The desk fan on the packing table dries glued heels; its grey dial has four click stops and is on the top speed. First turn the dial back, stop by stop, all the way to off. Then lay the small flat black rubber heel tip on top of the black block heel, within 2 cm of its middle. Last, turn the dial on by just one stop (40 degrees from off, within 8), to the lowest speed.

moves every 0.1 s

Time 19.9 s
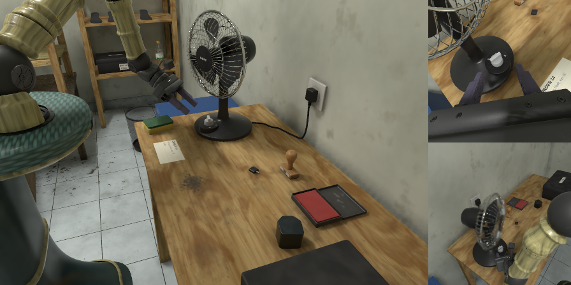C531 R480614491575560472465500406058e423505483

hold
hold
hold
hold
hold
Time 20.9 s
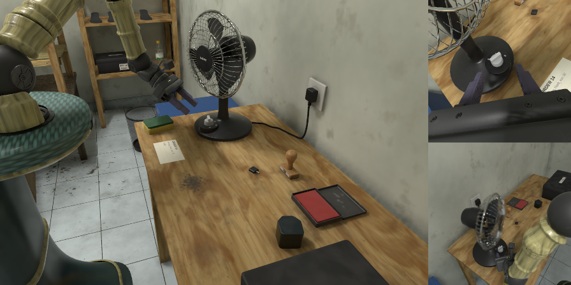C531 R480614491575560472465500406058e423505483

hold
hold
hold
hold
hold
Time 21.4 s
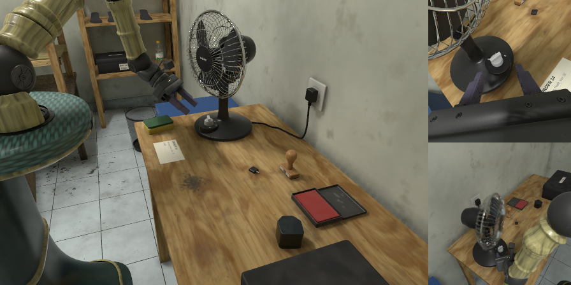C531 R480614491575560472465500406058e423505483

hold
hold
hold
hold
R502501499
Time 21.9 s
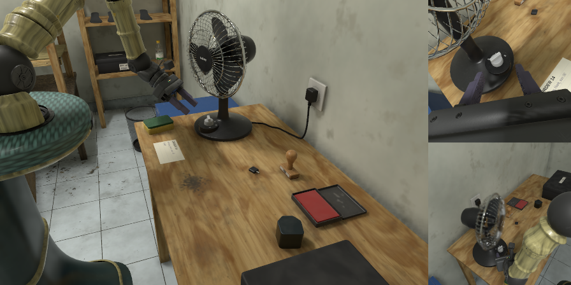C531 R480614491575560472465500406058e423505483

R508505498
R515509497
R520512496500499500500
R522513496
R520512495500499501500
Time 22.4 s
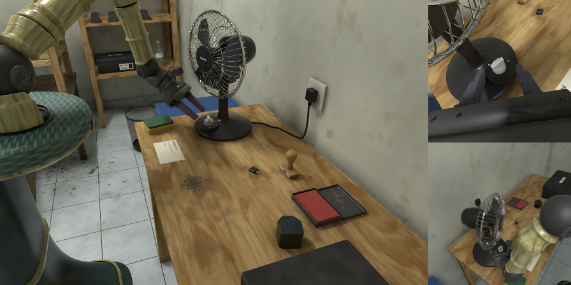C531 R489619489575560473466500406058e428510483

R516510496
R512508497
R509506498
R506504498
R504503498500500500460
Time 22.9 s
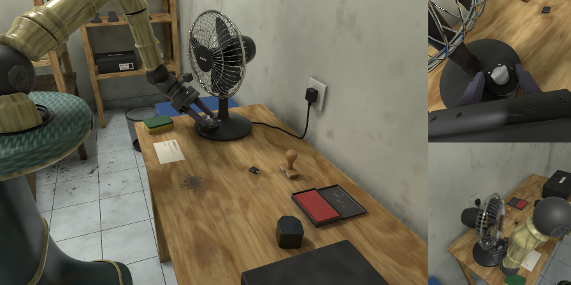C531 R495623487575561473467500406058e433514483

R502501499500500500460
R500500500500500500460
R500499500500500500467
hold
hold
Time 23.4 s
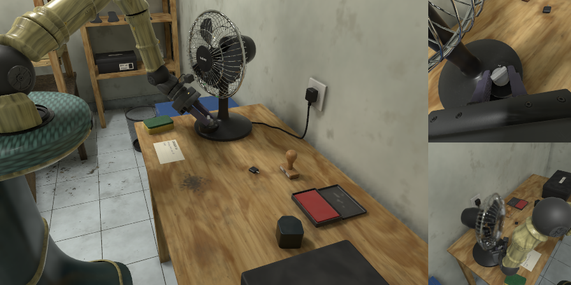C531 R496624487575561473467500406031e433514483

R499499500500498499500
R500499500500493499500
R500499500500489500500
R500499500500485500500
R500499500500482500500
